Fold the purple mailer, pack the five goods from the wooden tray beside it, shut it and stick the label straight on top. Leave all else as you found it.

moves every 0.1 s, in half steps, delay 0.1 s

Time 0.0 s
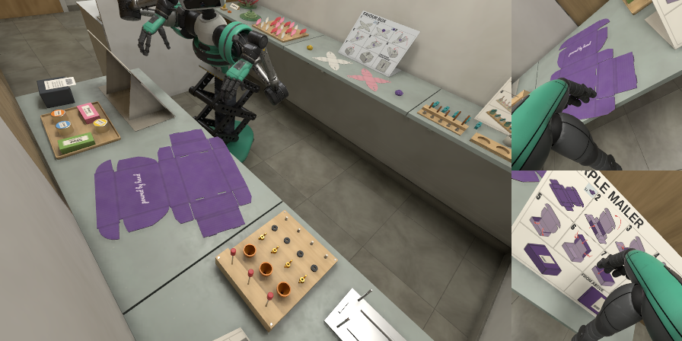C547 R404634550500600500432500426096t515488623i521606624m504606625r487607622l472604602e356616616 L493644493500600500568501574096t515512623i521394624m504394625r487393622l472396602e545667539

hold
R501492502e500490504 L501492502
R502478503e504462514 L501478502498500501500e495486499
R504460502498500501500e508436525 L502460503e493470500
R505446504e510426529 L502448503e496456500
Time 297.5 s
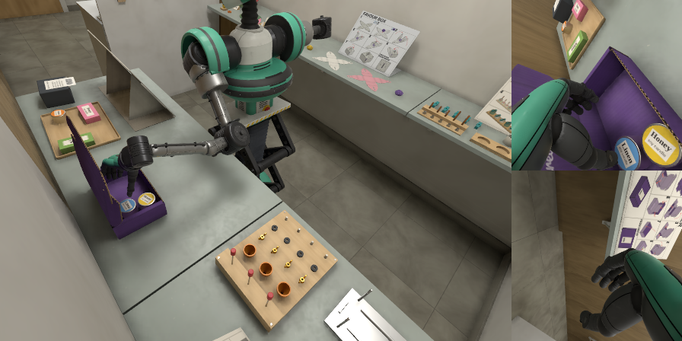C547 R475667614438559551446515417044t515517624i521576625m504576626r487577621l472579609e596608601 L414663383476595479565499424078t515499624i521403626m504408626r487408622l472407607e497647422

L425486609506498494500i500503500e469520499
L422486608506498494500
L420486605507498496500
L414490599505498497500
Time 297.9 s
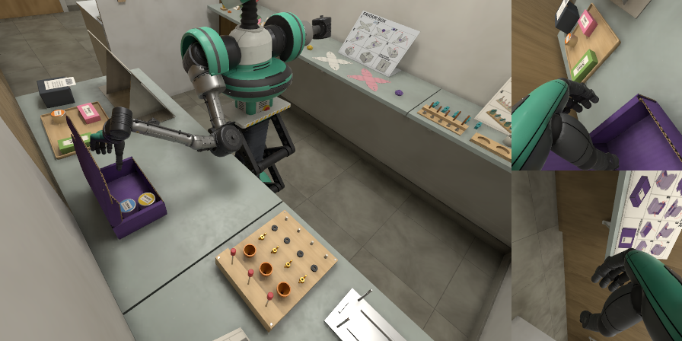C547 R475667613438559551446515417044t515517624i521576625m504576626r487577621l472579609e596608601 L399660406481596482566499425080t515501624i521406626m504406626r487405622l472405607e491650422

L407494594
L402498590
L397500586
L395502582
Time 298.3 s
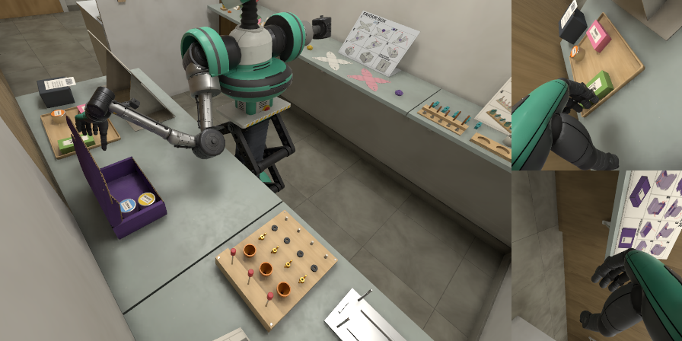C547 R475667613438559551446515417044t515517624i521576625m504576626r487577621l472579609e596608601 L379659425483597483567499425080t515501624i521406626m504406626r487405622l472405607e477651417

L395502582501500502500
L395502582
L395502582
L394502581
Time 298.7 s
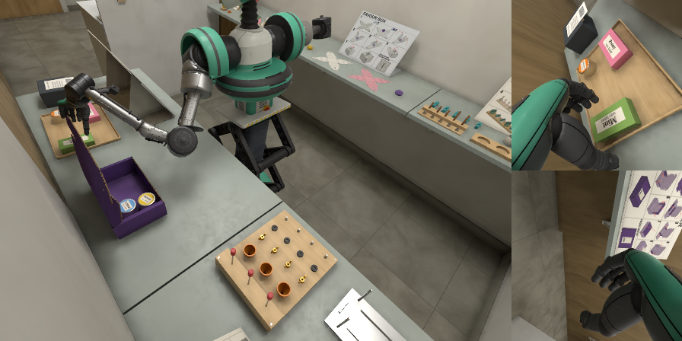C547 R475667613438559551446515417044t515517624i521576625m504576626r487577621l472579609e596608601 L357660443483597484567499425080t515501624i521406626m504406626r487405622l472405607e456648414

L394502581
L395502582
L395504582e399444522
L398508579
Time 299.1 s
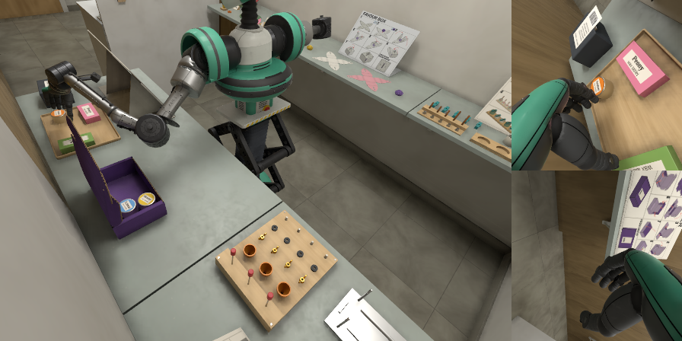C547 R475667613438559551446515417044t515517624i521576625m504576626r487577621l472579609e596608601 L336660460483597484567499425080t515501624i521406626m504406626r487405622l472405607e434641417

L403512576
L414520567
L429524553
L458518527e465450519
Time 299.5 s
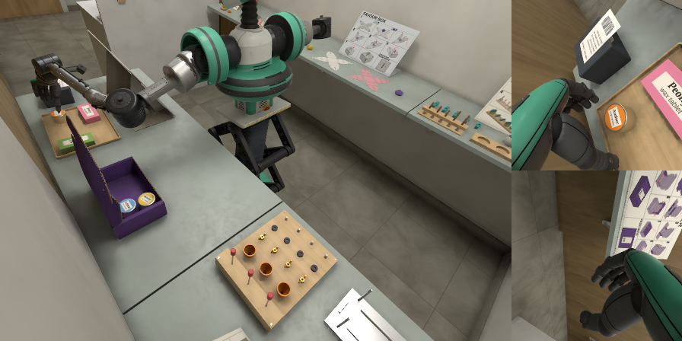C547 R475667613438560551446515417044t515517624i521576625m504576626r487577621l472579609e596608601 L317664476483597483567499426080t515501624i521406626m504406626r487405621l472405607e414626424

hold
hold
hold
L499522498t500497500i500502500m500502500r500503500l500502501
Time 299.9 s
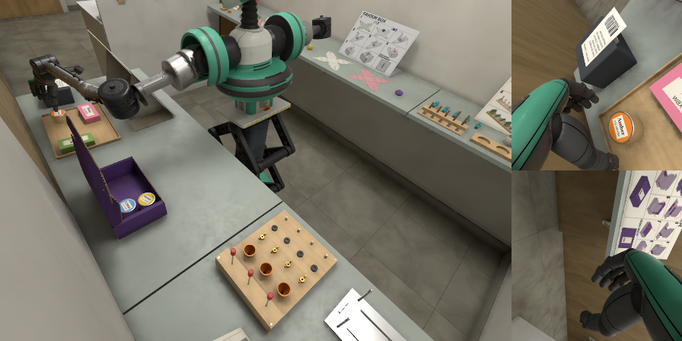C547 R475667613438559551446515417044t515517624i521576625m504576626r487577621l472579609e596608601 L313665478482597484567500426080t515501624i521406626m504406626r487405621l472405607e410620426

L499542498t500491500i500507500m500508500r500509500l500507502
L500554500t500488500i500511500m500511500r500512500l500511502
L500550500t500488500i500511500m500512500r500512500l500511501
L500544500t500489500i500511500m500512500r500512500l500512500e498502504
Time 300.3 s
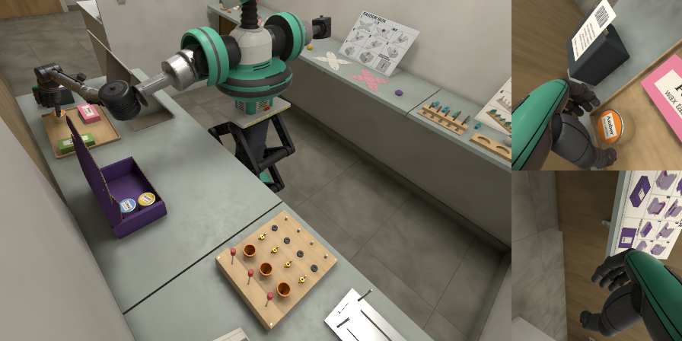C547 R475667613438560551446515417044t515517624i521576625m504576626r487577621l472579609e596608601 L313674478482597484567500425061t515491624i521415626m504415626r487416621l472414609e410621426

L502534499t500490500i500511500m500512500r500511500l500505500e497500502
L500518500t500496500i500505499m500506499r500505500l500505500
Lt501495499m500501499r500503500l500504500
Lt502479496i500510498m501504498
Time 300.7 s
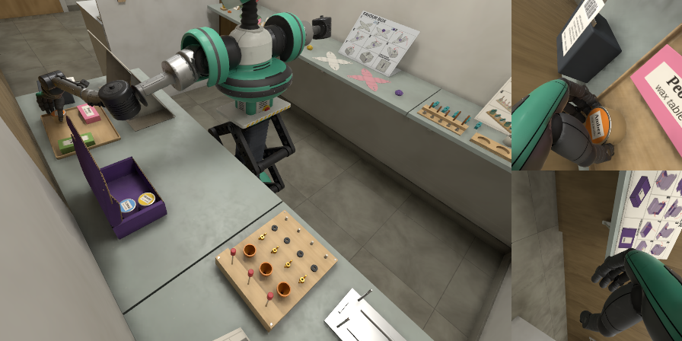C547 R475667613438560551446515417044t515517624i521576625m504576626r487577621l472579609e596608601 L313679478482597484567500426048t514487625i521422625m504425626r487427622l472423609e410621427

Lt503465491i499517497m501508498
Lt504462489i499520496m500510497
Lt504462488i499522495m500512497r500501500l500501500
L502496499i499523495m501513497r500503500l500502500
L504466495m501513497
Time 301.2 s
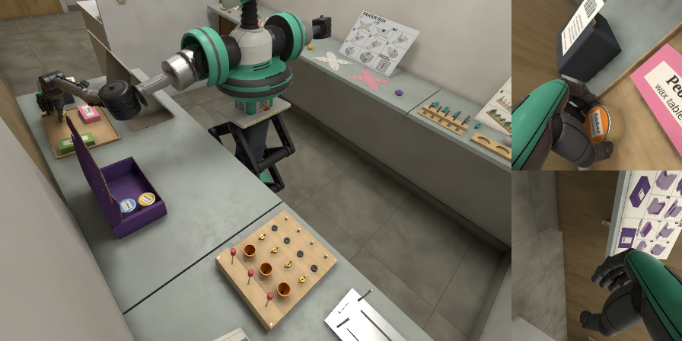C547 R475667613438559551446515417044t515517624i521576625m504576626r487577621l472579609e596608601 L313679478482597484567500426045t515483624i521422625m503424625r487428622l472426609e410621427

L512434493t504463489i499524495
L539416479e535538477
L566420459e559564470
L585434436
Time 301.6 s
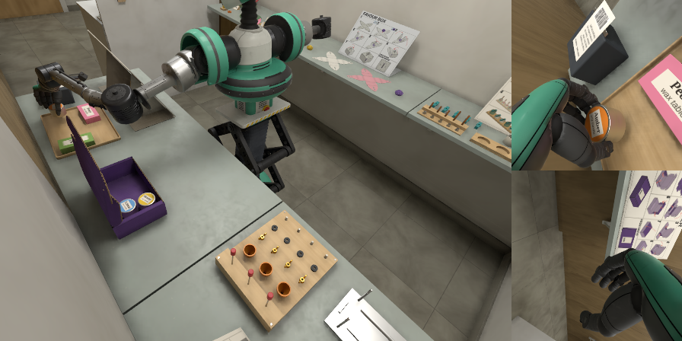C547 R475667614438560551446515417044t515517624i521576625m504576626r487577621l472579609e596608601 L317669476482597484566500425045t515483624i521421625m504424625r487431622l472428609e413625424

L594452426
L598472422
L599486421
L600494418
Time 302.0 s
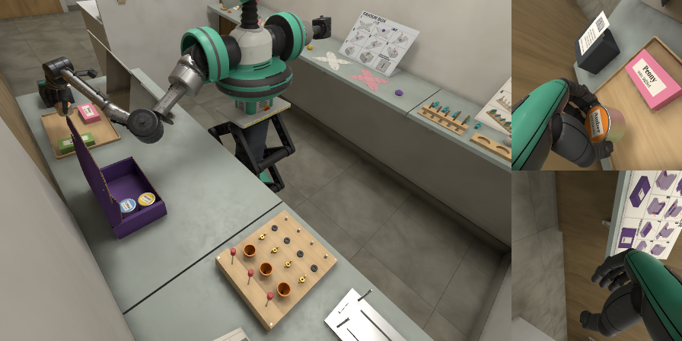C547 R475667613438560551446515417044t515517624i521576625m504576626r487577621l472579609e596608601 L335658462481597484567501425045t515483624i521421625m504424625r487431622l472428609e431639417

L599498416e599532483
L599498416
L600498418
L600498418
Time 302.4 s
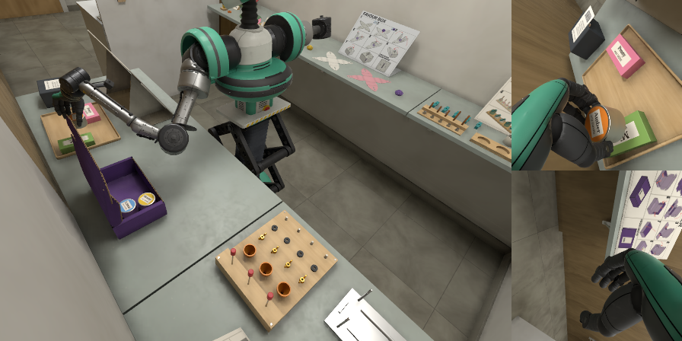C547 R475667613438560551446515417044t515517624i521576625m504576626r487577621l472579609e596608601 L356658444481597484567501426045t515483624i521421625m504424625r487431622l472428609e452647414

L600500418
L597500417
L597500417
L595498414501502497500
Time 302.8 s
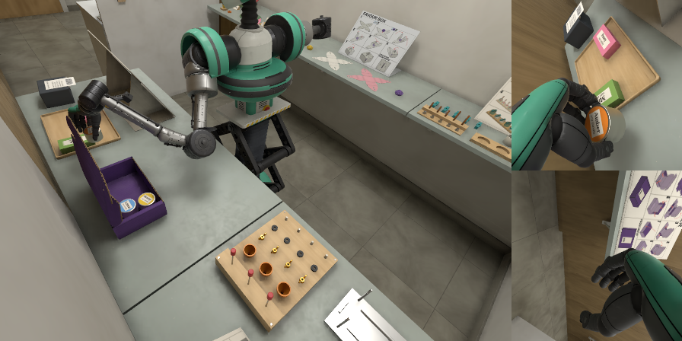C547 R475667613438559551446515417044t515517624i521576625m504576626r487577621l472579609e596608601 L377658427481597484567501426045t515483624i521421625m504424625r487431622l472428609e472651417

L591500410
L585500404501502497500
L583502400
L580502399499504498500
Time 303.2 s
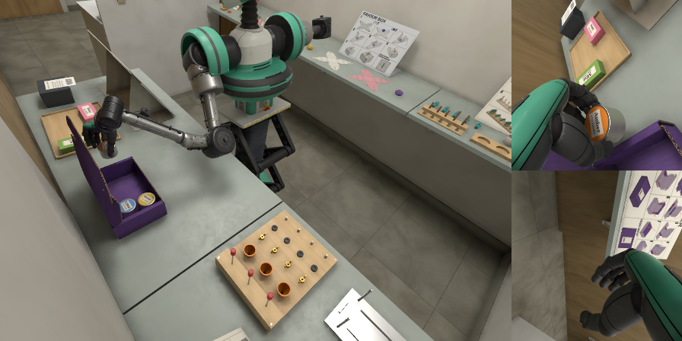C547 R475667613438559551446515417044t515517624i521576625m504576626r487577621l472579609e596608601 L396657408481597484566500425045t515483624i521421625m504424625r487431622l472428609e486650420

L579504402
L576512416
L565520434500502500500
L540516462
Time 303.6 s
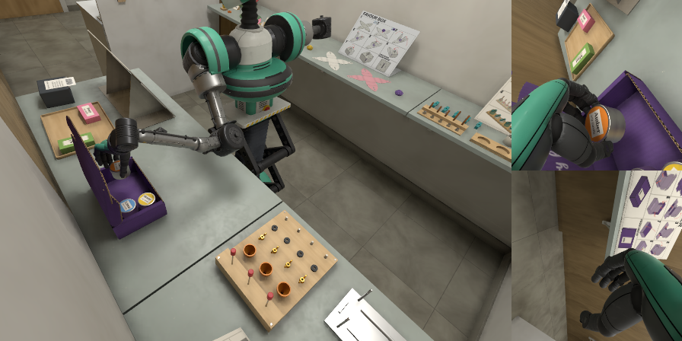C547 R475667613438559551446515417044t515517624i521576625m504576626r487577621l472579609e596608601 L414659387481597484565500424045t515483624i521421625m504424625r487431622l472428609e495646421

hold
hold
hold
L500528500
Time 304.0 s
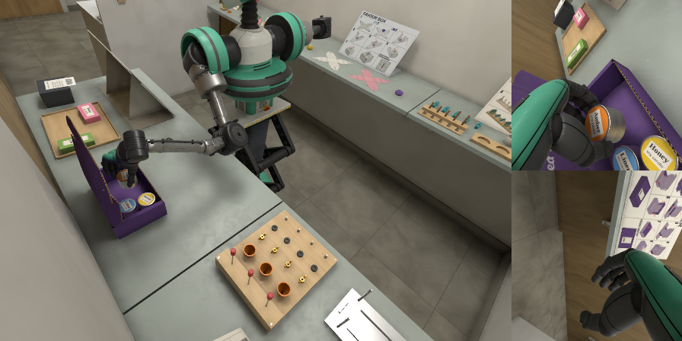C547 R475667613438559551446515417044t515517624i521576625m504576626r487577621l472579609e596608601 L417661384481597484564500423045t515483624i521421625m504424625r487431622l472428609e495646421

L500556500
L500568500
L500564500
L500548500
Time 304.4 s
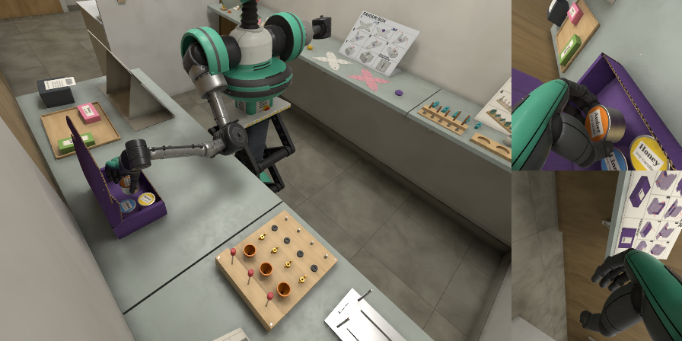C547 R475667613438559551446515417044t515517624i521576625m504576626r487577621l472579609e596608601 L417670383481597484564500423045t515483624i521421625m504424625r487431622l472428609e496649424

L500530500
L500518500
L500516500
L500510500
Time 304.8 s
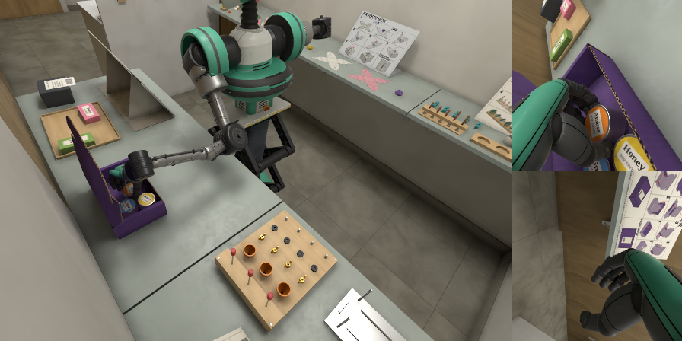C547 R475667613438559551446515417044t515517624i521576625m504576626r487577621l472579609e596608601 L417679383481597484564500423045t515483624i521421625m504424625r487431622l472428609e496652426

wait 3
Lt501481496i499513498m501507498
Lt499500500i500501500m500501500
Lt500501500i500499500m500499500r500499500l500499500
Lt500501500i500498500m500498500r500498500l500498500
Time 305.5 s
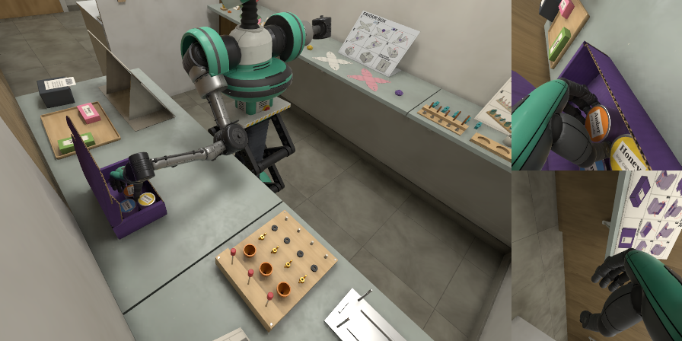C547 R475667613438559551446515417044t515517624i521576625m504576626r487577621l472579609e596608601 L417680383481597484564500423047t515484624i521421625m504424626r487431622l472428609e496652426

Lt500501500i500498500m500498500r500497500l500497500
Lt500502500i500497500m500497500r500496500l500496500
Lt501509500i500492500m500493500r500487500l500487500
Lt501515500i500488500m500488500r500485501l500484499
